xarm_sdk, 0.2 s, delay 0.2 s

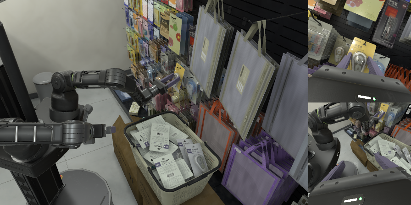R 410 -88 1148, -14 73 -67, 96 27 9, 110. L 572 591 1033, 64 71 30, 70 -70 15, 57. Camera 834 -711 1843, -23 76 -61, 95 30 1
right.set_servo_cartesian([410.3, -88.0, 1147.7, 172.1, -47.6, 111.7])
right.set_gripper_position(850)
left.set_servo_cartesian([572.5, 591.1, 1032.6, 26.2, -70.5, -159.6])
left.set_gripper_position(441)

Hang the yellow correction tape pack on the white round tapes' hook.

right.set_servo_cartesian([410.4, -87.6, 1147.8, 172.0, -47.6, 111.8])
left.set_servo_cartesian([586.2, 604.4, 1027.3, 17.5, -61.4, -151.8])
left.set_gripper_position(392)
